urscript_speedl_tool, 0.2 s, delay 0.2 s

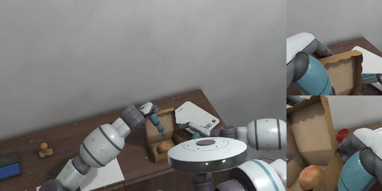R 146 1436 1197, -79 57 -23, -37 -14 92, 119, tips 22 -19 150, 30 131 153, 6 114 154. L 57 1318 1224, 56 82 10, 17 0 -99, 119, tips 21 14 152, 30 -130 154, 6 -130 154. Camera 1462, -1 68 73, 100 2 0

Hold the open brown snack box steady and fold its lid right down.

speedl(in_tool([0.000, 0.000, 0.000, 0.00, 0.00, 0.00]), a=5) # right
rq_move(40) # right
set_thumb([0.000, 0.020, 0.006]) # right
set_index([0.000, -0.016, 0.005]) # right
set_middle([0.002, -0.014, 0.000]) # right
speedl(in_tool([0.000, 0.000, 0.000, 0.00, 0.00, 0.00]), a=5) # left
rq_move(0) # left
set_thumb([0.000, 0.000, 0.000]) # left
set_index([0.000, 0.000, 0.000]) # left
set_middle([0.000, 0.000, 0.000]) # left
